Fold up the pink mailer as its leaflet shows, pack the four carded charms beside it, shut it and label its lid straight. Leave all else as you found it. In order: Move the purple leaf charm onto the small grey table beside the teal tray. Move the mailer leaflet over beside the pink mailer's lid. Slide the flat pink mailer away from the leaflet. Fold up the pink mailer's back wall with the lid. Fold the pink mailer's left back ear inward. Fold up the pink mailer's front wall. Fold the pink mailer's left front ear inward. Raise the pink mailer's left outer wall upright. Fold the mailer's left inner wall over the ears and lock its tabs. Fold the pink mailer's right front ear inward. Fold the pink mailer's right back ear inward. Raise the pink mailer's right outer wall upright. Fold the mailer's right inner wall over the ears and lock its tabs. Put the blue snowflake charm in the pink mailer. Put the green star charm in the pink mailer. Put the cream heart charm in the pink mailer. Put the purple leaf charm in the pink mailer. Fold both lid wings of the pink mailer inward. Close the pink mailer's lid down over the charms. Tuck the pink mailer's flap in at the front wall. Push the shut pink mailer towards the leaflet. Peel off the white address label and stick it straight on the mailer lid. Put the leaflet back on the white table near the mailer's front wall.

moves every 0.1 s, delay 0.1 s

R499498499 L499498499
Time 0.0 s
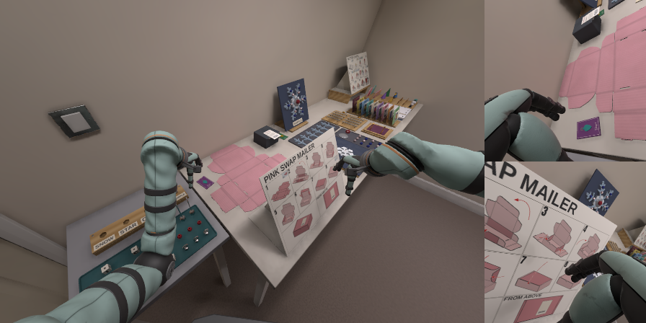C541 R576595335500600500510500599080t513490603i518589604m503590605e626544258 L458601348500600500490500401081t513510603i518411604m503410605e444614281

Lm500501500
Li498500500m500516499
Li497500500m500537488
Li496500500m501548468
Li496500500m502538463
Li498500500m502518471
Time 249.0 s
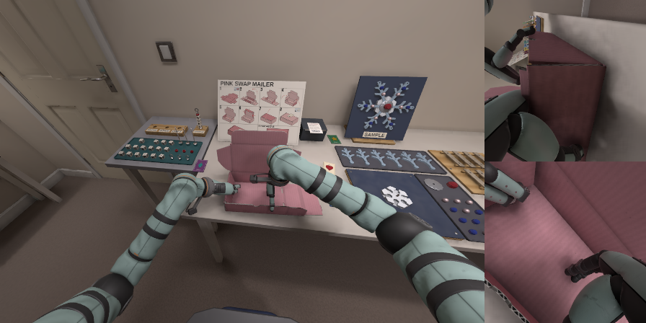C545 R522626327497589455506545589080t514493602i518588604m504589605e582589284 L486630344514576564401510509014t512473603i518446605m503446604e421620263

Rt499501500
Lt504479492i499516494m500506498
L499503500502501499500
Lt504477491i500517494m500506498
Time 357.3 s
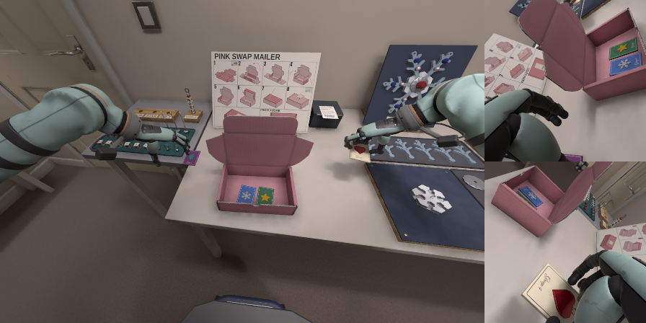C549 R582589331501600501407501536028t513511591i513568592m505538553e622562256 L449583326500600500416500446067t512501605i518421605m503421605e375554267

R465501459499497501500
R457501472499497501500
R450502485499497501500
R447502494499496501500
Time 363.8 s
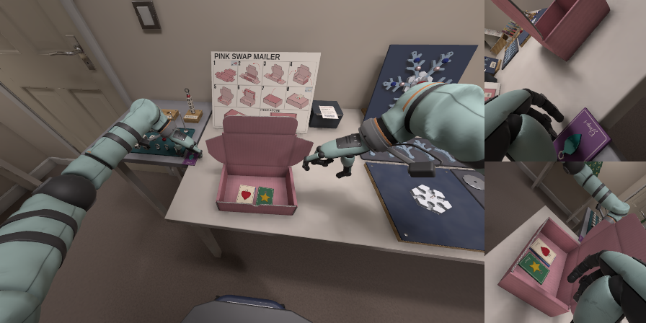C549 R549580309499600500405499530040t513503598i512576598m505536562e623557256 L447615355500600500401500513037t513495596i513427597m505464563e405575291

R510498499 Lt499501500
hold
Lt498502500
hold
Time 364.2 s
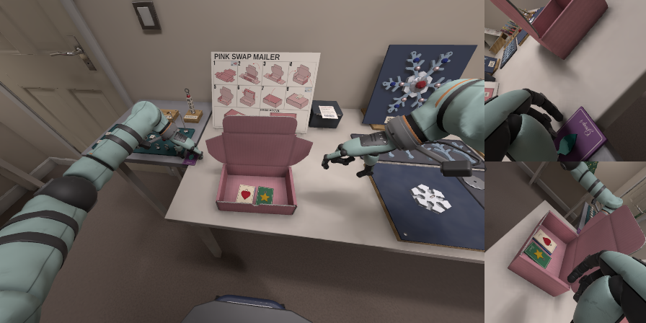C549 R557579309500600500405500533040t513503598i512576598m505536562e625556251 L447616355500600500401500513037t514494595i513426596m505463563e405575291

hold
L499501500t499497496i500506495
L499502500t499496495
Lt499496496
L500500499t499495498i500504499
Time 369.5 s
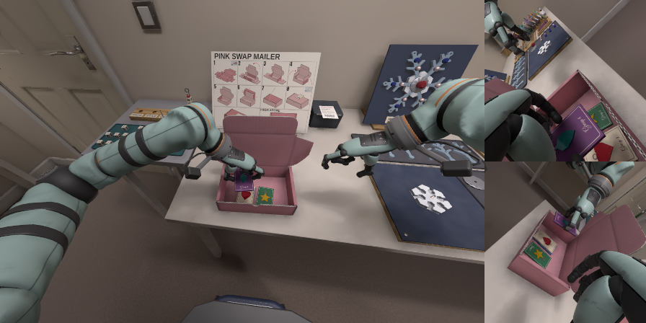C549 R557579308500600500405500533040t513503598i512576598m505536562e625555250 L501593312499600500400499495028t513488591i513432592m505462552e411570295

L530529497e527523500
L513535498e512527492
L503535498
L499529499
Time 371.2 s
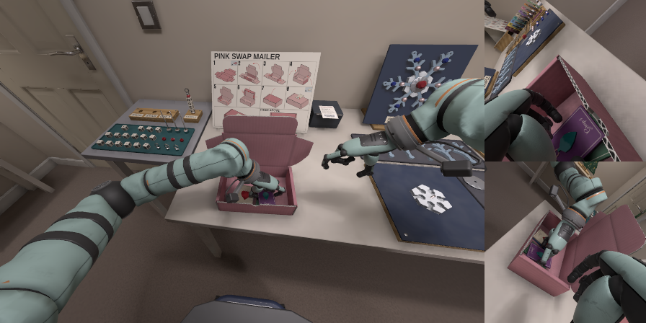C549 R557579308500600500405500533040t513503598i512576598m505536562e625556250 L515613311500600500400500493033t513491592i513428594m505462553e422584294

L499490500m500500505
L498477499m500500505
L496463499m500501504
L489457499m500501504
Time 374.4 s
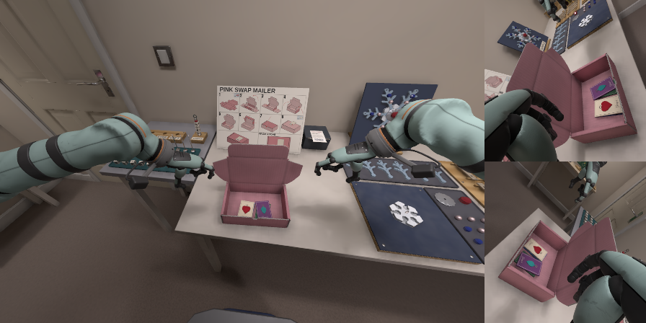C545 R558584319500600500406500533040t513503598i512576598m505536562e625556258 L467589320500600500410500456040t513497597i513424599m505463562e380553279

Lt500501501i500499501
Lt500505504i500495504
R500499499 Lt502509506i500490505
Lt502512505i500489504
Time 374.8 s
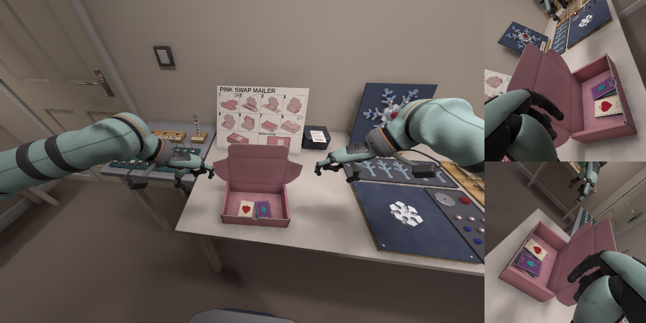C544 R558584319500600500406500533040t513503598i512576598m505536562e625556258 L467588320500600500410500456045t513499600i513421601m505463562e380553279

Lt500509502i500495502
Li500497500
Lt498502500
hold
hold
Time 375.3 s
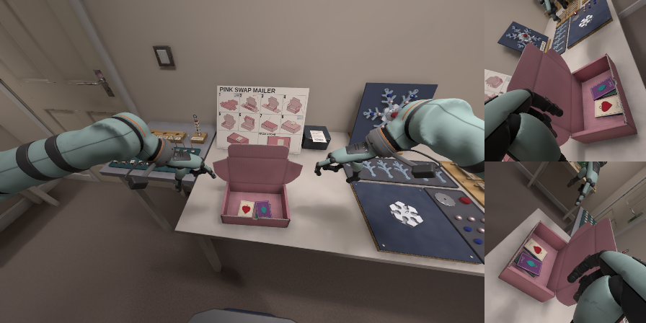C544 R558584319500600500406500533040t513503598i512576598m505536562e625556258 L467588320500600500410500456060t514510603i513412604m505463562e380553279

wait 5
Rt500499501i500501502
Rt500495504i500505505
Rt500491506i500510506
Rt502489505i501511504
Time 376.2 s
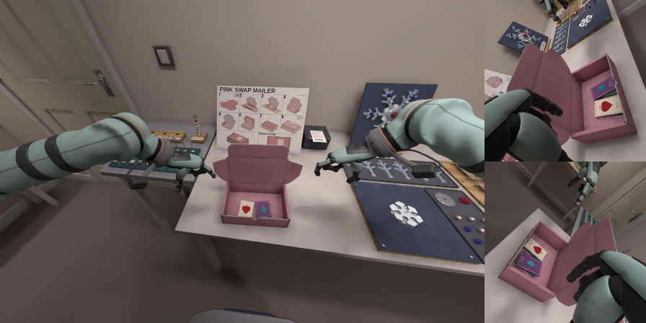C544 R558584319500600500406500533045t513501600i512579601m505536562e625556258 L467588320500600500410500456061t513510603i513411603m505463562e380553279

Rt502491502i501505502
Rt500495500i501503500
Rt499498499i500501500
hold
hold
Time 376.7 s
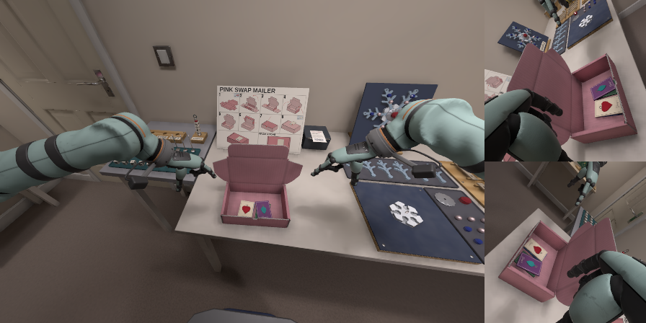C544 R558584319500600500406500533060t514490604i513589604m505536562e625556258 L467588320500600500410500456061t513510603i513411603m505463562e380553279

hold
hold
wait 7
R498499501501494501500t500508502i500497501 L500498502501507499500t500498501i500508502
R496499504503489503500t500514502i500492502 L501497506503515498500t500492501i500514502
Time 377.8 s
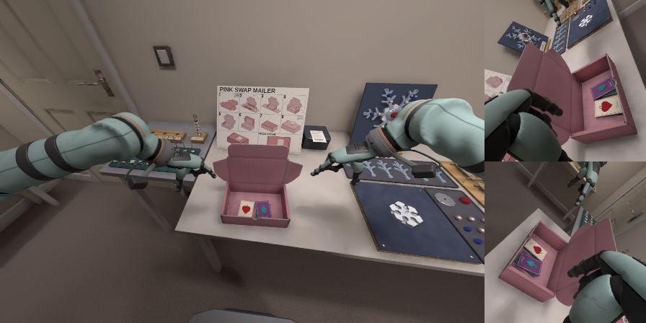C544 R558584319500600500406500533060t513490603i513589604m505536562e625556258 L467588320500600500410500456061t513510603i513411603m505463562e380553279

R496500506503487503500t500517501i500489501 L501498508503518497500t500489501i500517501
R496500505503486502500i500488500 L501499508503518497500t500488500i500513500
R496499505503486503500t500510500i500489500 L500498508503517497500t500488500i500511500
R496499504503486503500t500511500i500488500 L500498507503517497500t500488500i500513500
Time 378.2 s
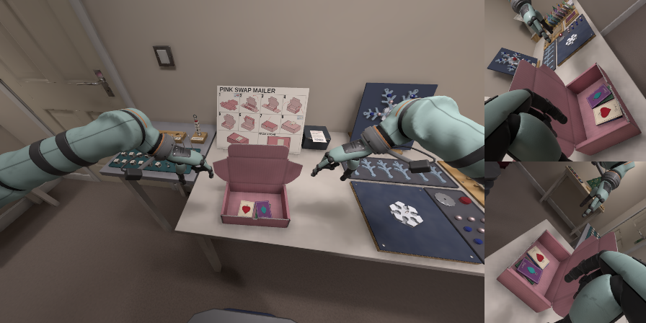C544 R557585322496600504401495514039t513505605i513578605m505536562e622560262 L468588323505600503402505480042t513500605i513428605m505463562e382557281

R496500504504486502500t500514500i500487500 L501498507504517497500t500487500i500512500
R496500505504486502500i500488500 L501498507504517497500t500489500i500505500
R496499505503486503500t500502500i500494500 L500498507503518498500t500490500i500505500
R496499505503487503500t500507498i501491498m500500499 L500497508503518498500t500498500i500501500
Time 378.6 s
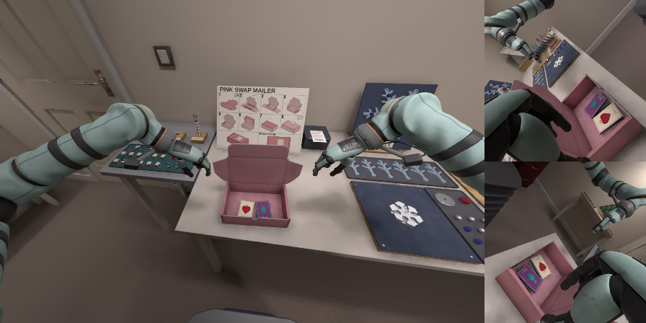C544 R555585324491599507401491492019t513518605i513564605m505536562e618563266 L468588327511599507401510506022t513486605i513440605m505463562e385561284

R496500505503487503500t500499500i500498500m500501500 L501497508503517497500t500494499i501511498m500500499
R497500505503486502500t500503499i500496499 L501498507503517497500t500499500i500502500m500501500
R497500505503486502500t501515496i502485496m500500499 L501498507504517497500t500497499i500503499m500501500
R496500505504486503500t499501500i499498500m500500501 L501498508504517497500t501485496i502512496m500500499
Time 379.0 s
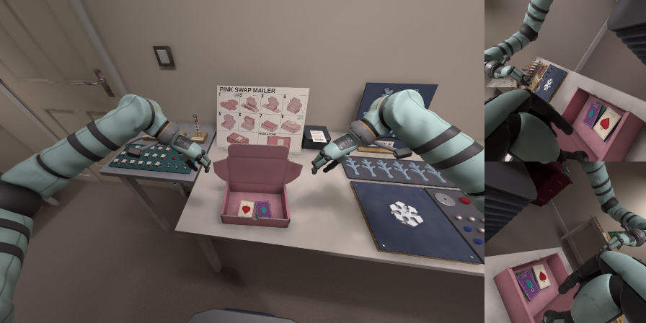C545 R553586327484598509405488471014t513521604i513558605m505537562e614565271 L468587331517598507407513533013t513480604i513446604m505463562e391564288

R495499505504487503500t501510498i501491498m500500499 L500497508503517498500t500499500i500498500m500499500
R495499506503487502500t499493502i498507502m500500501 L501498508503517498500t500496500i500503500
R493500509503486502500 L503498509504517498500t499506502i498491503m500500501
R489502513503487502500 L506499513503516498500
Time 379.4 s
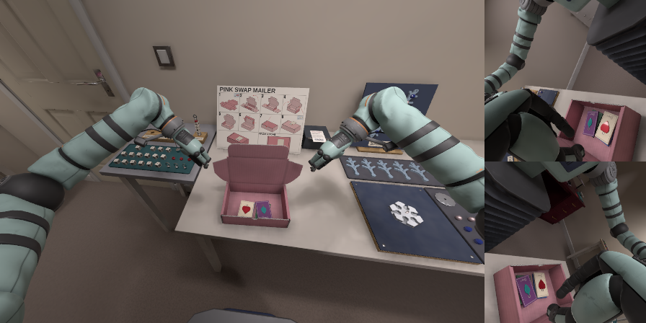C545 R551586330478597510414486451002t513529603i514550603m505537562e608565276 L469587335523597507419515557007t513475603i514448604m505463562e397565294

R483502522502492502500 L517501522502512498500t500503501
R480502527501496501500 L526503527502507499500i500498500
R486502517 L519502517501503500500
L507499505
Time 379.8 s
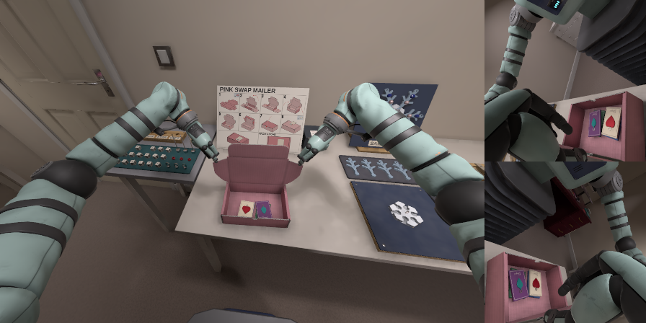C545 R544588339474596509422485439011t513522604i513556605m505537562e596564286 L476588344527596505432516572012t513478605i513443606m505463563e412564302

R499497498 L501497498
hold
L500499498501500500500
hold
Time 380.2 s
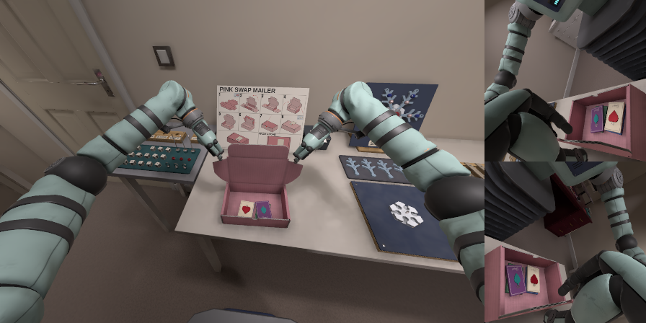C545 R543588341474596509422485439012t513522604i513556605m505537562e594564287 L478588346527596505433515572013t513479605i513443605m505463563e414563303

L500499500
hold
R497501498 L503501498
R491507498 L508507497
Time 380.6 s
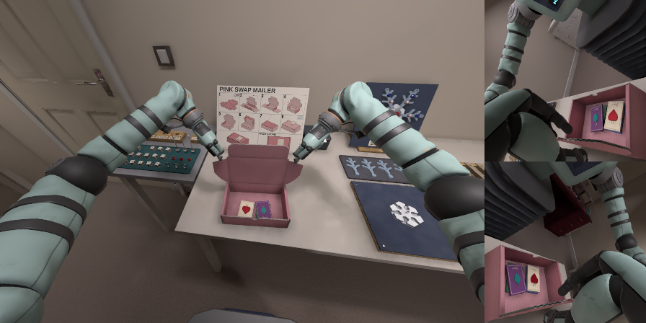C545 R543588341474596509422485439012t513522604i513556605m505537562e594564287 L478588346527596505433515573013t513479605i513443605m505463563e414563303

R487511499501501500500 L512511497500499500500
R486512500501502500500 L513512498500497500500
R490509499501507501500 L510509497501493499500
R495504497502513502500 L504503496502487498500
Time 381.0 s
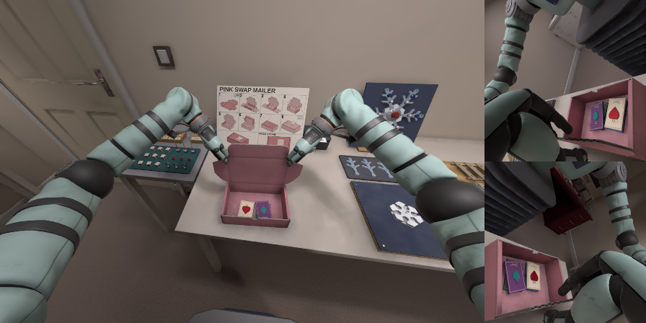C545 R538593341475596510421485440012t513522604i513556605m505537562e592567287 L482593345527596506431515571013t513479605i513443605m505463563e416567303

R499500496502517502500 L501500496502483497500
R500498496502518502500 L500499496501482497500
R500499496502518503500 L500499497501481497500
R499500497502518503500 L500499497502481497500
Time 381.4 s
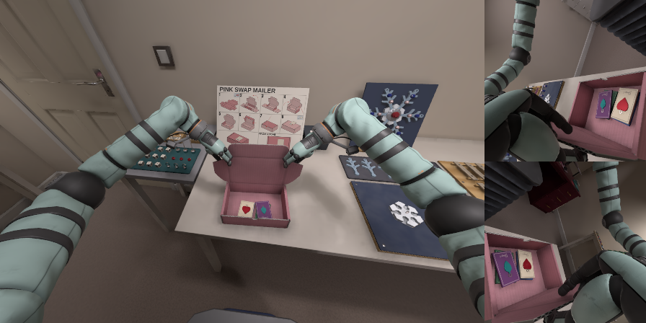C545 R537594341476595519410485460012t512522604i513556605m505537562e599573282 L484594345527595514417516554013t513479605i513443605m505463563e409572299

R499499497502518502500 L499499496502482498500
R500499496502519501500 L499499496502482499500
R500499495502519501500t503501501 L500499496502482499500t501499500
R500499495502518500500 L500499495502482499500
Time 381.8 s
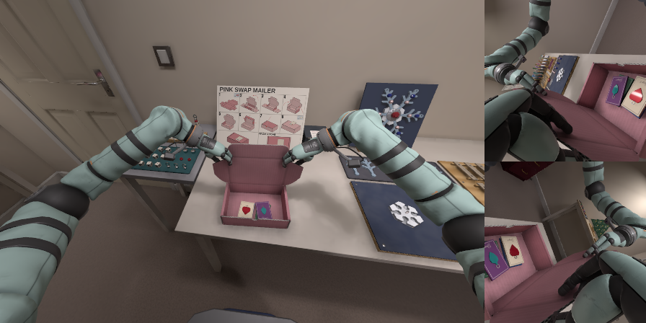C545 R536594340480594528402483486013t510521604i513556605m505537563e605577275 L483594344524594525406517529013t511479605i513443605m505463563e401575293

R499499495502518500500t505501501i500501501m500499500 L500499495502482500500
R499499496502519500500t505501500 L501499496501482500500t503499500
R499499496501519500500 L501499496501481500500t504499500
R499499497500519500500t505500500i499500500 L501499496501481500500t505500500
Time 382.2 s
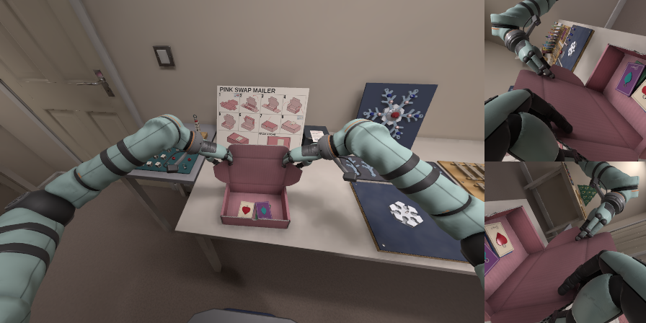C544 R536594339489593536402483513012t510522605i513557606m505536563e610578270 L484594343517593533401517503013t510478605i513443605m505463563e396575290

R498499497500519500500t506500500 L501499496500481500500i499501500
R498499497499519500500m500500499 L501499496499481500500t505500500
R498499497499519501500i499499500 L501498497498481499500t505500500
R498499497498519501500t505500499 L502498497498481499500
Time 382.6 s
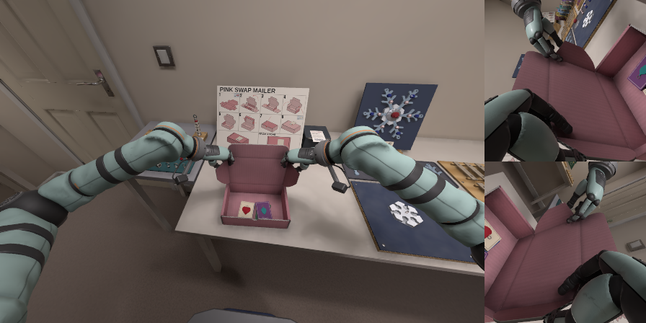C544 R536594338499593537410484540012t512522605i513557606m505536563e612577269 L484594342506593536405516475012t511478604i513443605m505463563e395573290

R497499497498518502500 L502498496498481499500t505499500
R497498497497518502500 L502498497497482498500m499500500
R497498497496519503500t503500500 L502499497496482498500
R497498497497519504500m500501501e490505508 L503499497496482497500
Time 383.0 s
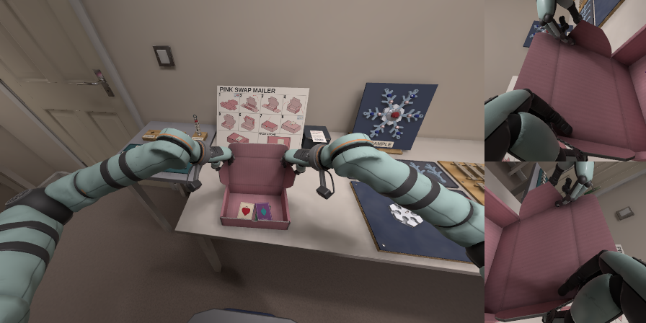C544 R535594337507594533425483564012t514521604i512557606m505536562e610577271 L484594341498594534416517449012t513478605i512444605m505464562e397574291

R497498497497518504500t502501500 L503498497496482497500
R498499498497518504500 L503498497496482497500
R497499499497518504500 L503498498496482496500
R497498498497518505500 L502499498496482495500t502500500
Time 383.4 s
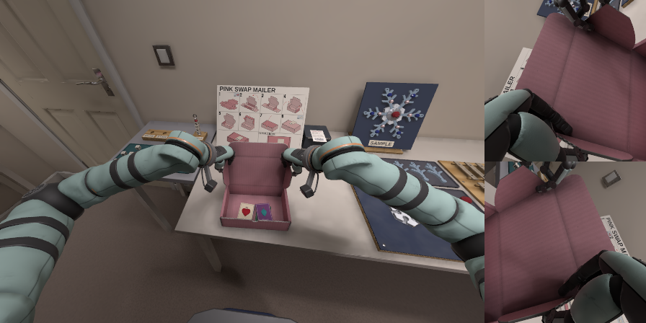C545 R534594336510596526446483583012t514521604i512557606m505536562e606578274 L485594340494596527433517427012t514478605i513444605m504464562e402574294

R497498498497517506500t501501500 L502499497496482495500
R497498498497517506500 L503498497497482495500m501499500
R496499498498518506500 L504498498497482494500
R496499499498518506500t501501501 L504499498497483494500m501500500
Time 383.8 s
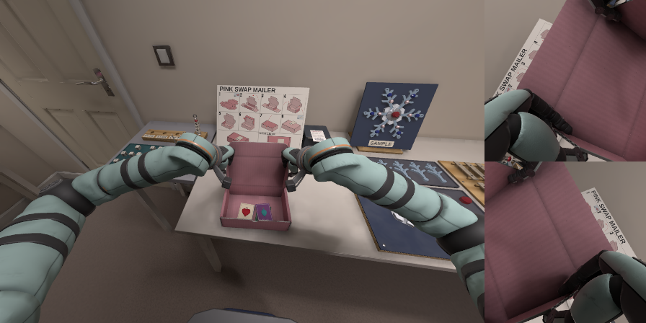C545 R533594335508598520471483594012t513522604i512557606m505537562e602578277 L486594339495598521457517411012t514478604i513444606m505464562e407574297

R496498499499517506500 L504499498498483494500t501500500
R496498499499517507500t502500501 L504499498498483494500
Ri500500499 Li500499500
R500499499500496498500 L500499499500504501500
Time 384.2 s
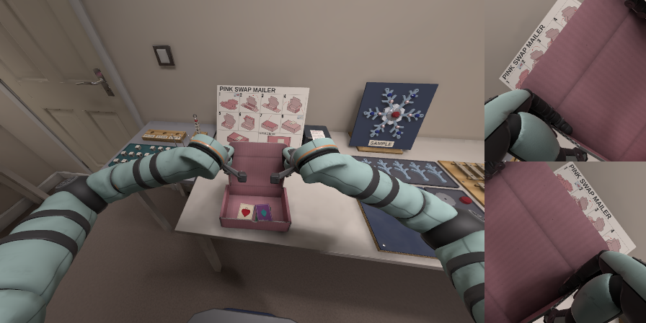C545 R531594335503599517499483599011t512523605i512557606m505537562e597579280 L488594339499599517483517403011t513478604i512444605m506464562e412574300

R502499499501486494500 L498498499502514505500t502501500
R503499498502483494500t502499500i500501500 L497498499502517506500
R503499499501482494500t502499499 L496499500502518506500
R503499499501482494500 L497499500502518506500
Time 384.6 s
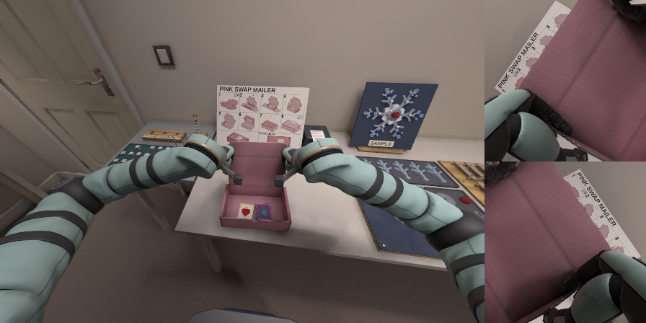C545 R532594335506598519483483597012t513522605i513556605m505537563e600579279 L487594339497598519468517407013t513479604i513443605m506464562e409574298

R503499499502483494500 L497499500503517505500
R503499499502483495500 L497499500503517505500
R502498500502482495500 L497499500503518504500t500499500
R502499500503482495500 L498499500504518503500t500498500
